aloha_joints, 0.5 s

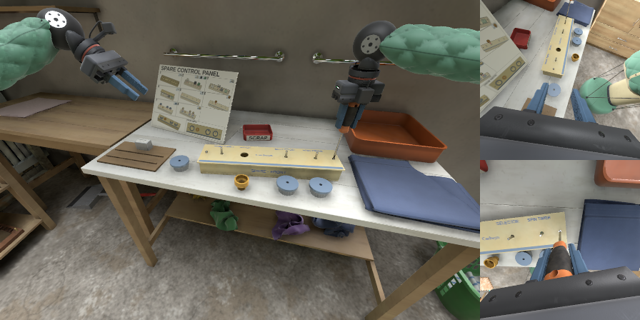R joints 113 54 -98 111 106 -95 -130, 705 -269 187, 0 0 -100, 10 -99 0, 33. L joints 92 70 -69 106 132 -82 -48, 687 341 272, 0 -71 -71, -100 -1 0, 44. Torso joints 444. Base. Camera 147 8 439, 81 6 -59, 8 -100 0
[1.605, 1.221, -1.202, 1.847, 2.295, -1.427, -0.839, 0.40, 1.979, 0.949, -1.719, 1.933, 1.848, -1.658, -2.269, 0.30, 0.444, 0.000, 0.000, 0.000]

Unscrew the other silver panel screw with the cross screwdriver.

[1.604, 1.222, -1.202, 1.849, 2.295, -1.426, -0.840, 0.40, 2.045, 0.937, -1.797, 1.928, 1.874, -1.621, -1.372, 0.00, 0.445, 0.000, 0.000, 0.000]
